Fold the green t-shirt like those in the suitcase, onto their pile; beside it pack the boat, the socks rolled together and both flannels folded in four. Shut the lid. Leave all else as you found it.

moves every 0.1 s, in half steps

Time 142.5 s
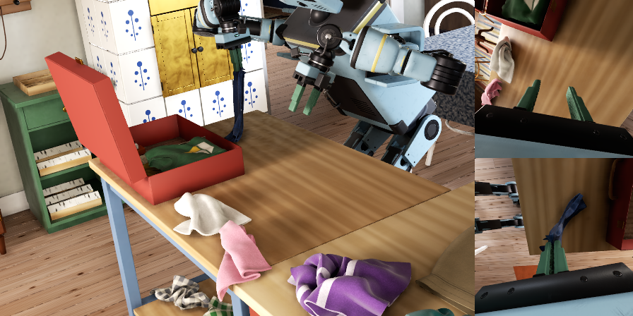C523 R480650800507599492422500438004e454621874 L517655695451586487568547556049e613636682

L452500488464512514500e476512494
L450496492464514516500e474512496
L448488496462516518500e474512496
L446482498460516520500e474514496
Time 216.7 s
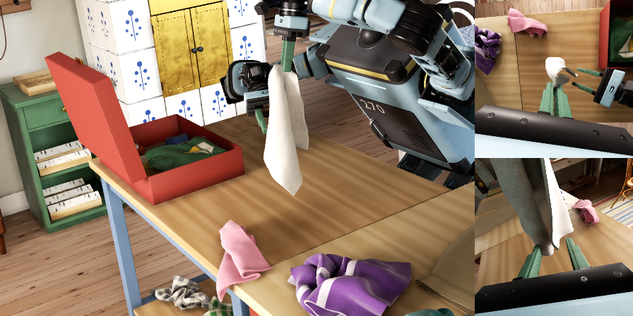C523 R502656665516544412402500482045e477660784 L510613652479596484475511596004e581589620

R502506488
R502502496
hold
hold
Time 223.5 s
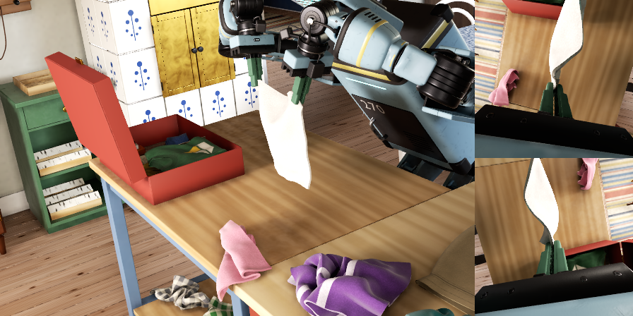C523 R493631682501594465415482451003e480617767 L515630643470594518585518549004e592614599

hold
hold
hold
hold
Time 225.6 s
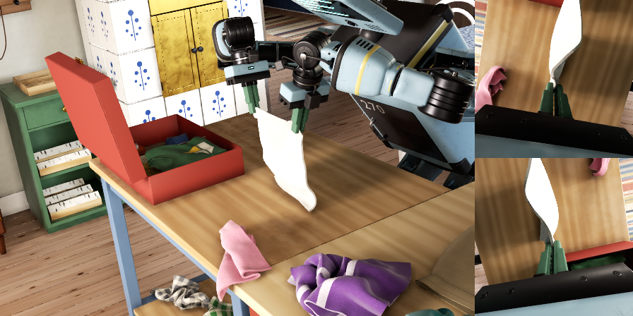C523 R489650681510595470414493450003e477628768 L513649640479595524587507549004e591623597

R468544482504500494500 L470546482504500494500e480516504
R470542482 L470542482
R470542484 L470542482
R472544484 L472544484
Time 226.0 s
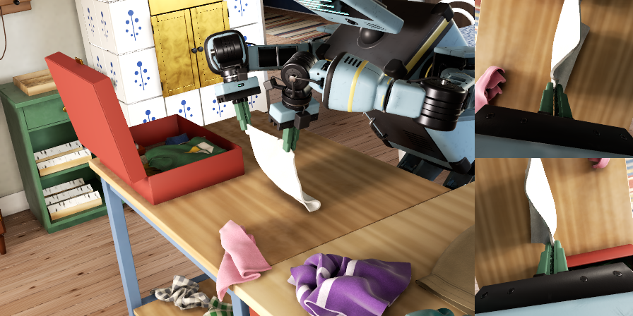C523 R483660678513595472414497450003e477632766 L506659636482595525587504550004e587627597

R472536482498500502500 L472536484498500502500
R474532484496500504500 L474532484496500504500
R476530488496500506500 L478530486498500506500
R480526488 L480526490498500506500
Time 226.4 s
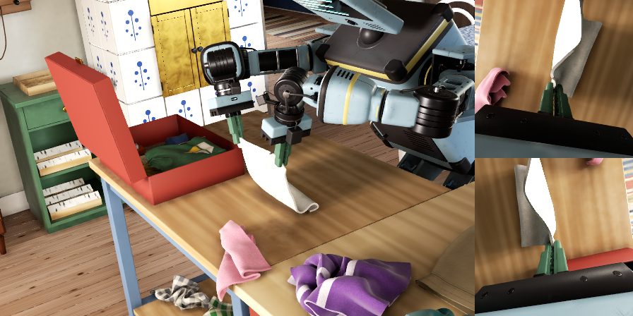C523 R477667674510595470414493450003e477636765 L500666633479595524587507549004e584631598

R484522490498500504500 L484522490496500504500
R492514494496500510500 L492514494494500508500
R500506502492500514500 L500506500492500512500
R506502504490500516500 L508502504492500516500
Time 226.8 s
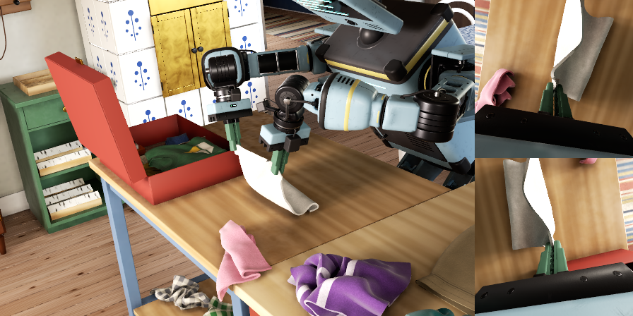C523 R475670673504594467414486450003e476638766 L498670632473594520586514549004e586633597

R508506506488500518500 L510506506490500520500
R510510506486500522500 L510510506486500524500e538502484
R512512508486500522500 L512512508486500522500e536500486
R510508506492500514500 L510506506492500514500
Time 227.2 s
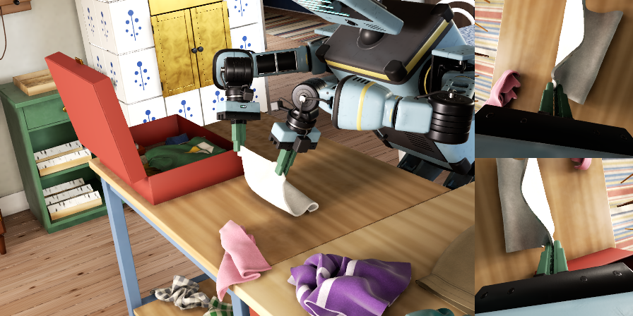C523 R477672674490590458418469453003e475640772 L501671633459590511582532547004e593633594

hold
hold
hold
hold
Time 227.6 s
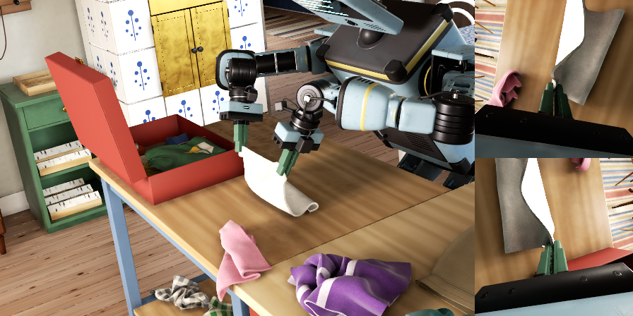C523 R478673675488590457418467453003e475640773 L501672633457590511582534547004e594634593

hold
R500488502502500498500 L500488498500500498500
R498476502502500496500 L502476496502500496500
R498466500504500494500 L502466496504500494500
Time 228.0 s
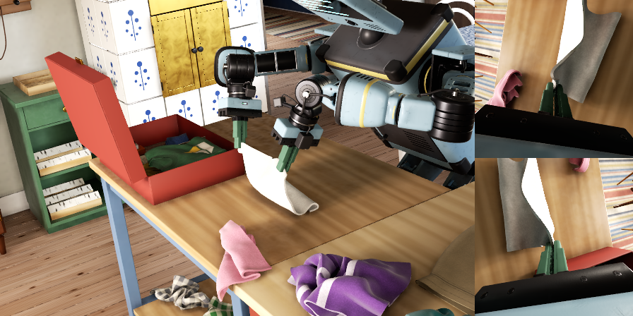C523 R477670675489590458418468453003e475639773 L501669633458590511582532547004e594632594

R500462498506500492500 L500462496506500492500
R500458496506500490500 L498458496506500490500
R498456496506500490500 L496458496506500490500
R496456496506500490500 L496458496506500490500
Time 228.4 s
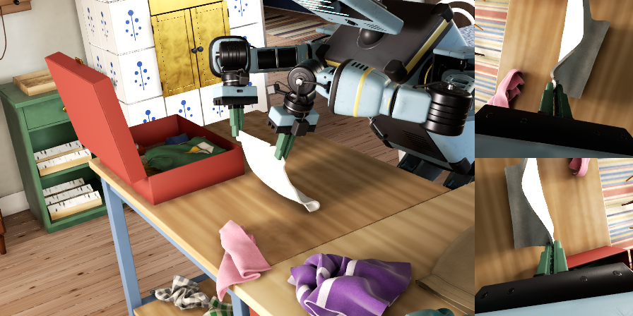C523 R477660674497593463416477451003e476634769 L501659632465592516584523549004e590629595

R496458494506500490500 L496458494506500490500
R494460492506500490500 L494460492506500490500e478476514
R494464492504500490500 L492464492504500490500e480478514
R492468492504500492500 L492468492504500492500e478482514
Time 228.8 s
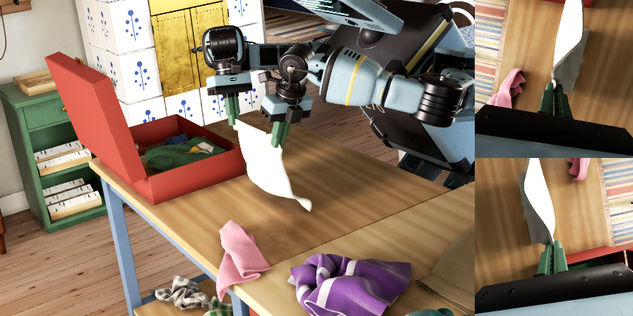C523 R476652672504594466414485451003e478629763 L500651631472594519586515549004e586624598

R492472492504500494500 L492474492504500492500e480482514
R492478492504500496500e506480482 L492478492504500494500
R492482494502500496500e506482488 L492482492502500496500e494490508
Le490496506
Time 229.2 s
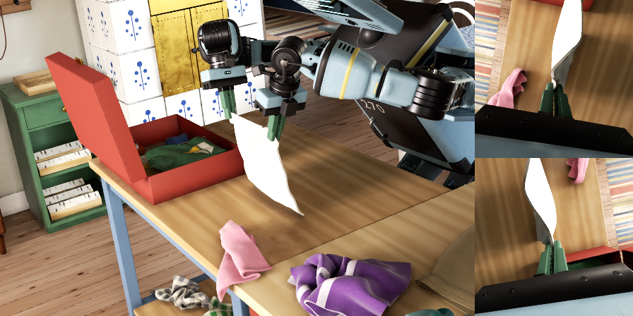C523 R474647671507595468414489450003e479625759 L498647629475594522586511549004e583621601

L498498498500500498500
L500498500
hold
hold
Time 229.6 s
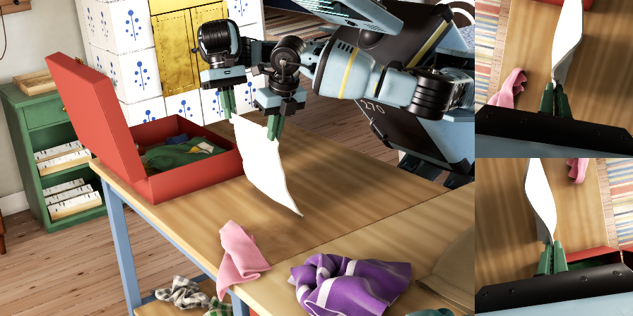C523 R474647671507595468414489450003e479625759 L498646629476595522586511550004e582621601

R500500500
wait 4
R494508498502500498500 L494510496502500498500
R488518496504500494500 L488518492504500496500
R486524494 L484524492504500494500
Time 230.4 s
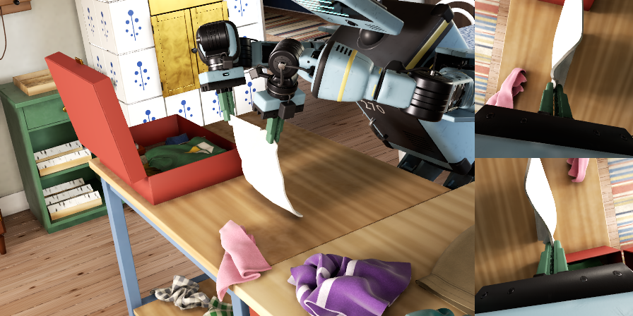C523 R473649671508595469414492450003e479626758 L497648628477595523586509550004e581622601

R486524494502500496500 L484524492
R486524494 L484524492500500496500
R486524492502500498500 L484524492
R484526492 L482526492502500498500
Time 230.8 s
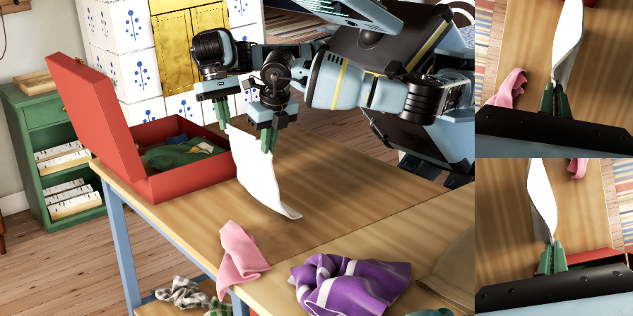C523 R470654669510595470414494450003e480629756 L494653627480595524587506550004e578624603

R482528492500500498500 L480528490
R478532490 L476530488
R474534488 L474532488
R474534486 L472536486
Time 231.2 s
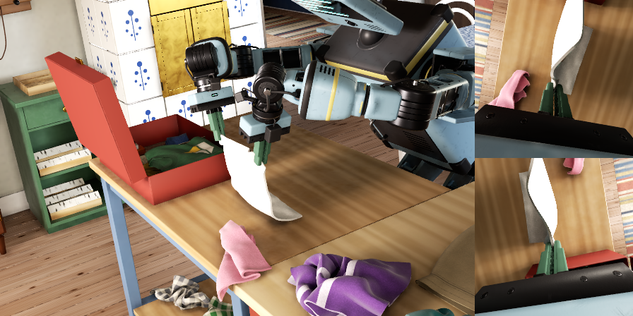C523 R465661667511595471414495450003e480632754 L488660624480595525587505550004e574628605

R476534488500500502500 L472536486498500502500
R478532490 L476534488
R482528492498502502500 L482528490
R490522494498500504500e500506506 L490522494498500502500e500504502
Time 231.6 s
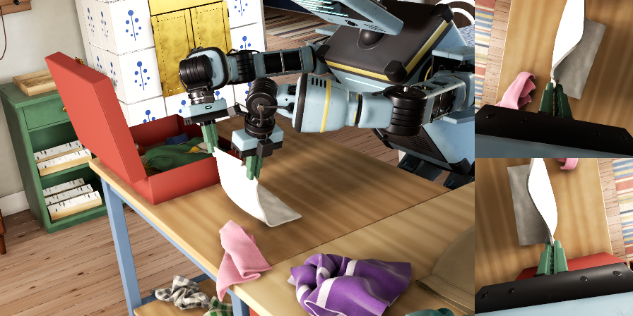C523 R460668665510595470413494450003e480635751 L483667621479595524587507550004e570631607

R498518498496500506500 L496518498496500506500
R504514502494500510500 L504514502494500512500
R506514506492500516500 L508514504492500516500
R510510506488500520500 L512510506488500520500
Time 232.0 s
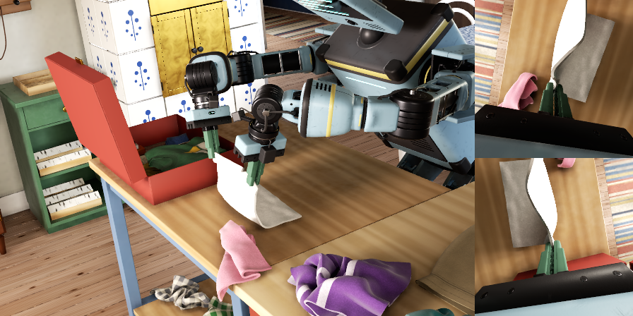C523 R460671665502594466414484451003e479637756 L483671621472594519586516549004e575633603

R514510508486500524500 L516508508486500524500
R520508512484500528500 L522506510484500528500
R524504512482500528500 L524504512484500528500
R518502508488500518500 L516502510490500518500
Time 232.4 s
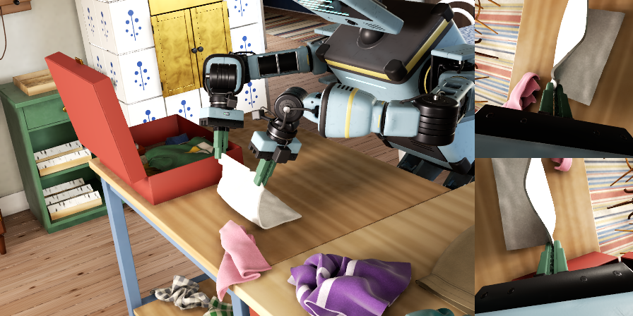C523 R465673667484588455420462454003e476640767 L487672624454588509580538546004e586635597

Le514496494
Re500492500
hold
L500498502500500502500
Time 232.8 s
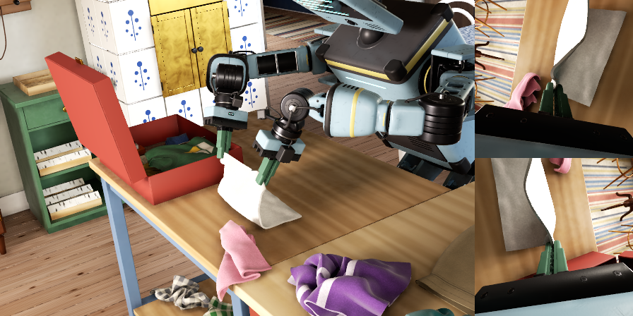C523 R465673667482587454421459455003e476639769 L488672624451587508579540546004e588634596

hold
L500500500
hold
hold
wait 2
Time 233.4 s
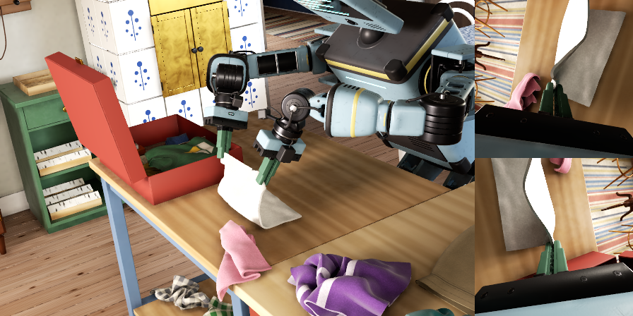C523 R465673667482587454421460455003e476639769 L488672624451587508579541546004e588634596

R506504502496500506500 L506504500496500506500
R514508506494500512500 L512506502492500512500
R520512508492500516500 L518510504490500516500
R522514508490500518500 L518512504490500518500
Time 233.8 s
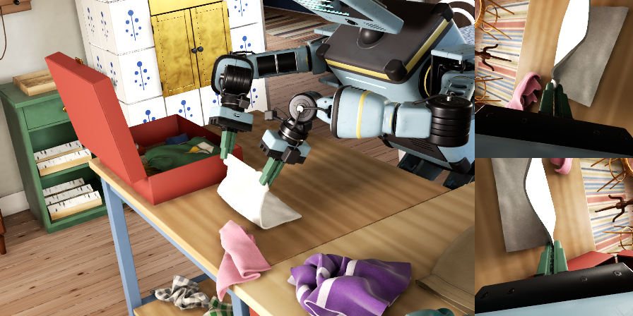C523 R468674668476583451424452456003e475641772 L490674625445583504576548544004e593635594

R524518508488500518500 L520516504490500518500
R524518508488500518500 L520518506488500518500
R526522508490500518500 L522522506488500518500
R524524510492500518500 L522524506490500516500
